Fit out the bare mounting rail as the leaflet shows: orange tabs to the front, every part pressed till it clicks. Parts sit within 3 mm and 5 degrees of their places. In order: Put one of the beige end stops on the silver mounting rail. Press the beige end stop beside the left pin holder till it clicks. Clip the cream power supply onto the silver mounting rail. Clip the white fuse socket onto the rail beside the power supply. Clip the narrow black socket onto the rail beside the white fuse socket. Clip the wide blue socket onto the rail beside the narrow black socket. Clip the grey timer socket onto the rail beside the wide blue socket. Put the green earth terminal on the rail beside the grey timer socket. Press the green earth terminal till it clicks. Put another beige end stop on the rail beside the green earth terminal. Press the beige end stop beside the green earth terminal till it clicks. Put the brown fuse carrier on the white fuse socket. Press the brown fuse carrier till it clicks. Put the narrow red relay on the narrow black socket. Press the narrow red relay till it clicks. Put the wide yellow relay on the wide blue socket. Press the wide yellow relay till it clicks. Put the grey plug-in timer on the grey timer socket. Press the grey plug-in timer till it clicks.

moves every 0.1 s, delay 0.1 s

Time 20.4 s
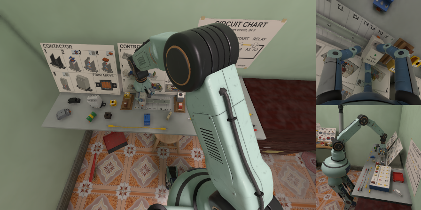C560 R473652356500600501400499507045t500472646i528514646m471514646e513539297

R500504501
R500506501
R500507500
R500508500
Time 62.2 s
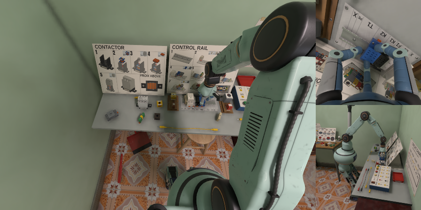C560 R566660355511599501401511503036t500475645i526509644m476509645e553531299

hold
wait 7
R501505500
R500501500i495501500m504501500
R500499500t500497501i497502501m502503501
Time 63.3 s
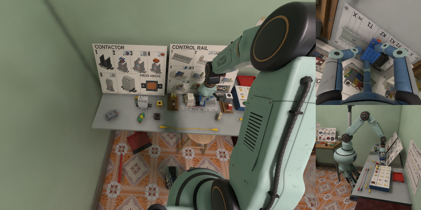C560 R566659355511599501401511503036t500475645i526510645m476509645e553531298

R499497500t500493501i502505501m497505501
R499495500t500491501i504506501m494507501
R499491500t500493501i504507501m494507501
R497479500500498500500m496505500
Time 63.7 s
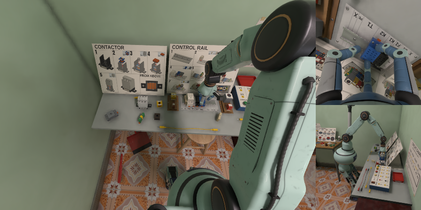C560 R566658355512599501401512503047t500468646i528514646m472514646e553529297

R492468499500496500500t500496500i503503500m497503500
R478465496500491500500
R464469494500485500500t500498500
R452480492499479500500
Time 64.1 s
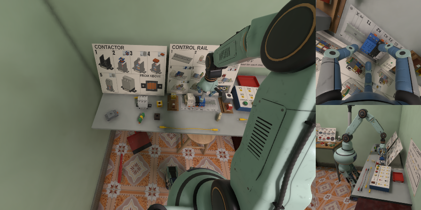C560 R559645354512599502401512493056t500463646i531518646m469518646e548522288

R442490491499474500500
R437498491499472501500
R437500491499472501500
R438501490499472501500
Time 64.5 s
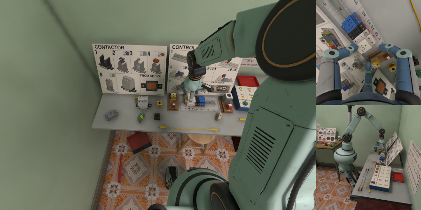C560 R537640350511599505409512461057t500463647i532518646m468518646e542519284

R437501490500472501500
R437501490500472501500
R437501491499472501500
R437501491499472501500
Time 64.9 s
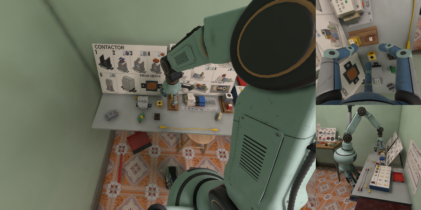C560 R507641346508599509436512424057t500463647i532518646m468518646e529520282

R436501491499472501500
R437501491499473501500
R437501491500472501500
R437501491500472501500
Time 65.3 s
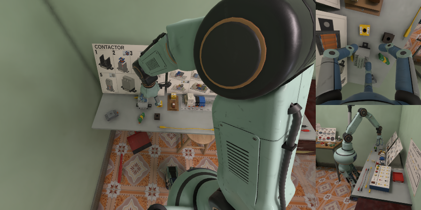C560 R479641341504599510473511404057t500463647i532518646m468518646e518524282

R438501491499472501500
R438501491499473501500
R436502492500472501500
R437507492500472501500
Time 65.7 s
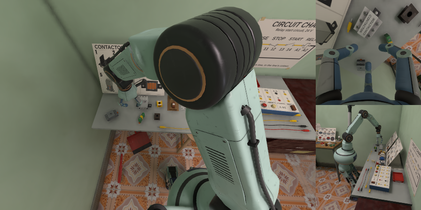C560 R452641337500599510514510401057t500463647i532518646m468518646e504531283

R439514491500473501500
R448523493500477501500
R458528494500481501500
R473523497500488501500
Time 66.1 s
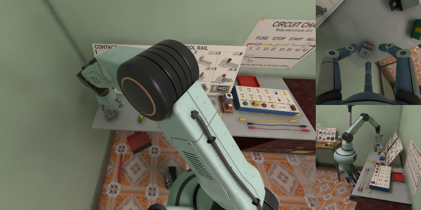C560 R427648333496600509549510414057t500463647i532518646m468518646e490544285

R487514499500495501500
R496506500500498501500
hold
hold
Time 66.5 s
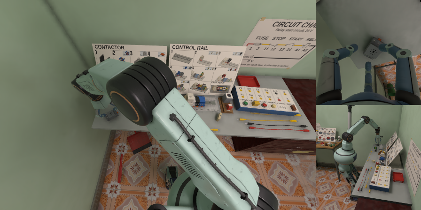C560 R422653333495600509556510418057t500463647i532518646m468518646e487548285

hold
R501504500500501501500
R500508499
R500511498500500501500
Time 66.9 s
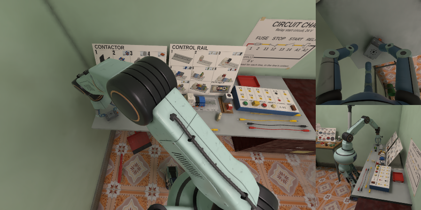C560 R422654333494599509556511418057t500463647i532518646m468518646e488548285

R500512498
R500511499
R500509500t500506500i495497500m505497500
R500506501t500502500i499499500m502499500
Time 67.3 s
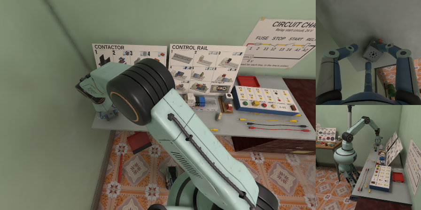C560 R422659332494599509556511418057t500463647i532518646m468518646e487550286

R500503500t500504499i495497499m505497499
R500501500t500505500i496498500m504498500
Rt500505500
Ri497499501m503498501
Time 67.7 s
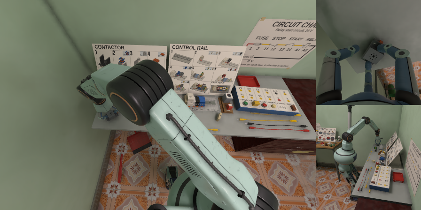C560 R422660332493599509556511418045t500469646i527515646m473515646e486550286

Rt500504500i496498500m504498500
Rt500501499i498499499m502499499
Rt500503499i495498498m505498498
hold
Ri496498499
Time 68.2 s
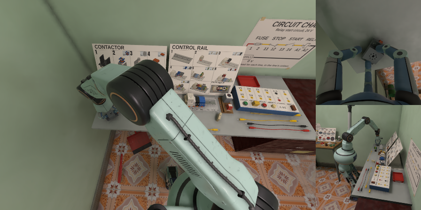C560 R422660332493599509556511418040t500474646i525514646m475514646e486550286

hold
hold
hold
R500497500
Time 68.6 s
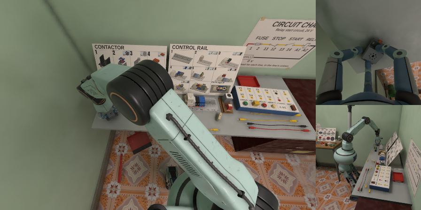C560 R422660332493599509556511418039t500475646i526513646m475514646e486550286

R501491500
R503479500500501500500
R508467501500504500500
R521460503500509500500
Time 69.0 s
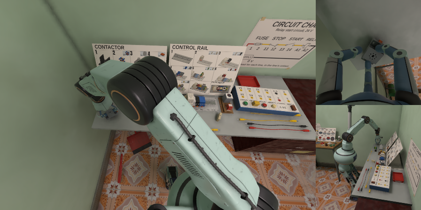C560 R423654332493599509555511417039t500475646i526513646m475514646e488548285

R536458505500514500500
R550462507500520500500
R558472507499523499500
R561485507499525499500
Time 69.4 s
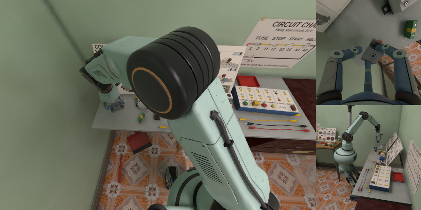C560 R443636335495599511529511405039t500475646i526513646m475514646e504530281

R563494508499526499500
R564499508500526499500
R563500508500526499500
R562500508499526499500
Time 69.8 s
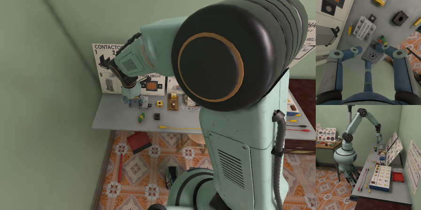C560 R470635339499599511491511401039t500475646i526513646m475514646e518522279

R563500509499526499500
R564500508500526498500
R564501508500526498500
R562501508500525499500
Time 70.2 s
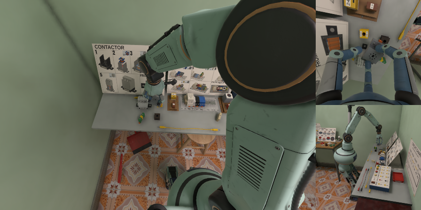C560 R497635342504599510455510411039t500475646i526513646m475514646e529518278

R563500509500526499500
R563500508500526499500
R563500508500526499500
R562500509500525499500
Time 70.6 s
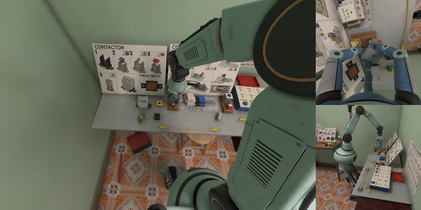C560 R525635346507599507424510435039t500475646i526513646m475514646e539516278

R562500509500525499500
R562500509500525499500
R564501509500526499500
R563505509500526499500
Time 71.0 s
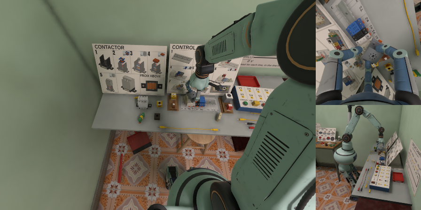C560 R552635350509600504406510468039t500475646i526513646m475514646e548517280

R560511509500525499500
R553522508500521499500
R544533506500518499500
R528539504500512499500
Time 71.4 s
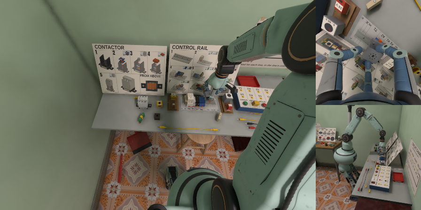C560 R575644353510600500400510500039t500475646i526513646m475514646e557523289

R513537503500505499500
R504525501
R501513500501501499500
hold
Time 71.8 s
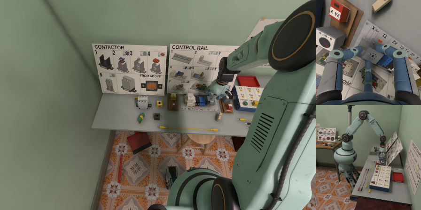C560 R579655353510599500401510505039t500475646i526513646m475514646e559529295

R500502500
hold
hold
R498501501
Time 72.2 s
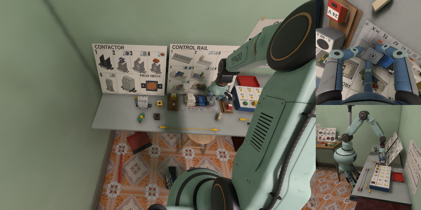C560 R579656353511599500401511505039t500475646i526513646m475514646e559529296

R496502502
R496503502500501501500
R497503501
R498503500
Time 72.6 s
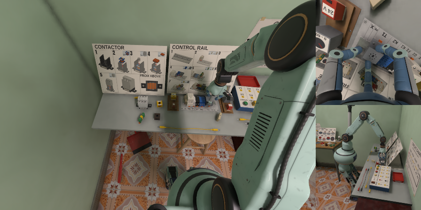C560 R578657354510599500401510506039t500475646i526513646m475514646e559530297

R497503500
R498503499
R499502498
R499502499m504499499
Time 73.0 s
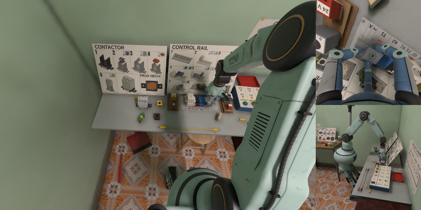C560 R577658354510600500401510506039t500475646i525513646m475513646e559530297

R500502500
R500504500
R500506500
R499507500
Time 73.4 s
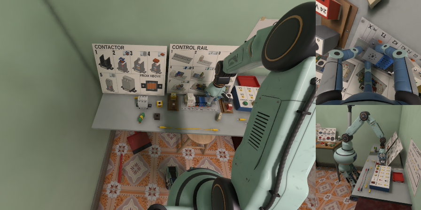C560 R577659354510600500401510506038t500475646i525512646m475512646e559531298

R499509500
R500511500
hold
R501510500
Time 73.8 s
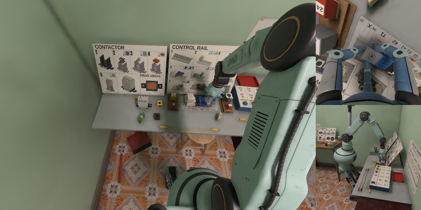C560 R576660354509600501401509506037t500475646i526510644m475510645e559532299

hold
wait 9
R500505500
R500500500i496502501
R500498500t500498500i498503501m501503501
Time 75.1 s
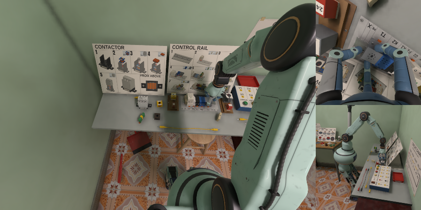C560 R576659354509600500401509506037t500475646i526510645m475510645e559531298

R499497500t500494501i502505501m498505501
R497494499500501500500t500491501i504506501m495506501
R494490499500504500500i504506501
R486480497500513499500m496503500
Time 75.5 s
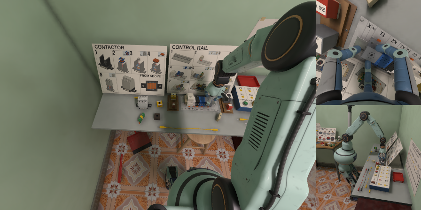C560 R575657354509600500401509507047t500468646i528515646m473516646e558530296

R477470495500521499500t500494500i505504500m495503500
R468467492500529499500t500488500i510506500m490506500
R462472491499535499500
R460484490499537499500
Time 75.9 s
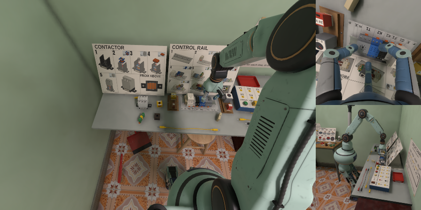C560 R564645351510599497410511541065t500459647i535520647m465520646e551523289

R460493490499538499500
R460498490498538499500
R460500491498537500500
R459501491499538500500
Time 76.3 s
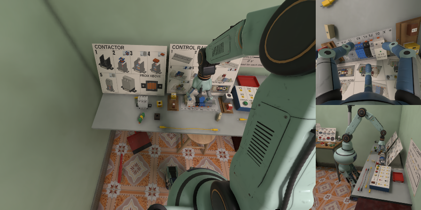C560 R549642347509599491440513579074t500454646i539523647m461523646e546522288

R460501490499538500500
R461501490498538501500
R460500490498538501500
R460500490499538501500
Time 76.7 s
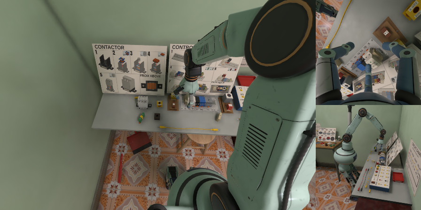C560 R529642342501599485499515599075t500454646i539523647m461523646e540522288

R461501490499538501500
R461501490499538501500
R461500490499537501500
R461500489499538501500
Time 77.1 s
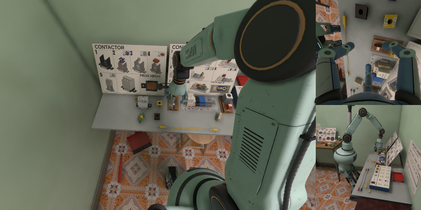C560 R512642338493599486552516584075t500454646i539523647m461523646e535521285

R461500489499538502500
R460500489499538502500
R460500489500538502500
R459500490500538502500
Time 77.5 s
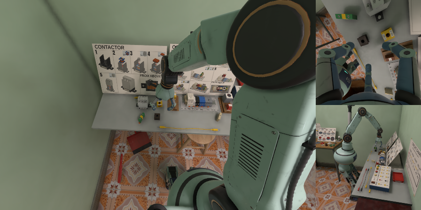C560 R494642333484598491589518543075t500454646i539523647m461523646e530520282

R460500489500538502500
R461502489500537502500
R462505490501536502500
R466513491501532501500
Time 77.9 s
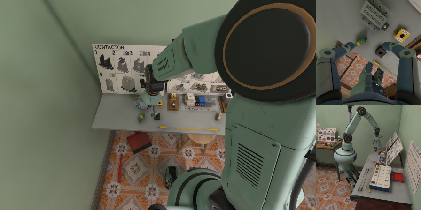C560 R477643329479598502597521490075t500454646i539523647m461523646e524519278

R472519492500527501500
R483517495500517501500
R492510498500508501500
R497505499
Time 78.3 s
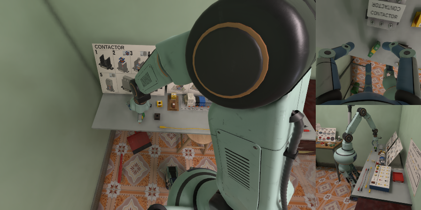C560 R467649326480598509588522458075t500454646i539523647m461523646e518522280

hold
R500500500501500500500
hold
R500500500500500500500
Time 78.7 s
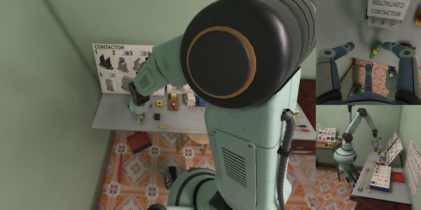C560 R466650326480597510588522457075t500454646i539523647m461523646e518522280

hold
hold
R500504500500501500500
R500508500
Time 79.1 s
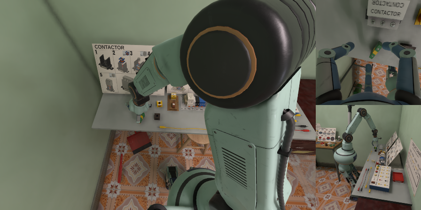C560 R466650326480598510587522457075t500454646i539523647m461523646e517523280

R500512500500502500500
R501513500
R500513500
R500510500t500506500i495497500m505497500
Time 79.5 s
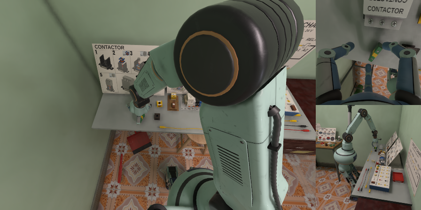C560 R466656326480598510586522455075t500454646i539523647m461523646e515525283

R500507500t500501500i498499500m502499500
R500504500t500504499i494497499m505497499
R500502500t500505500i496497500m504497500
Rt500505500i496497500
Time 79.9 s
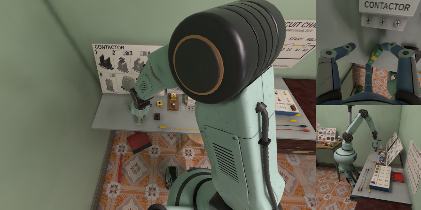C560 R466658326480598510586522455067t500458646i535521646m464521646e514526284

Rt500504501i496498501m504498501
Rt500504500i500501500m499501500
Rt500502499i495498499m504498499
R500500500t500502499m505498498
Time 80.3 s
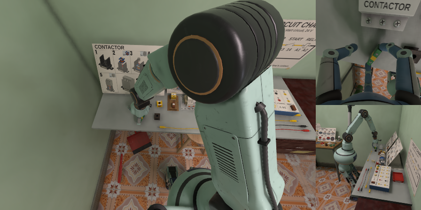C560 R466658326480598510586522455060t500463647i534519647m466519647e514526284

R500497500t500503500i493496499m507497499
R501491500t500502500i494497499
R504479501t500502500
R509468502501499500500
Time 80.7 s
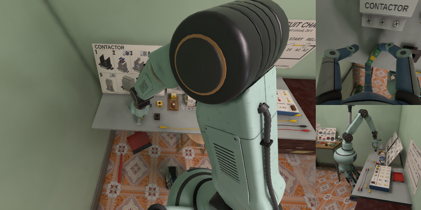C560 R467656326480598510586522455056t500466646i533517647m467518646e517524282

R521461505501498501500
R534462508500497501500
R547471512499495500500
R556483514499494500500
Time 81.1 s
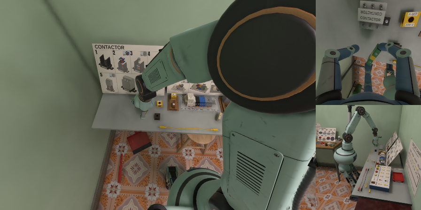C560 R478640329479597511588524458056t500467646i533516647m467517646e529515274

R559493515500494500500
R561498516500493500500
R560500515500493500500
R562501516500494500500
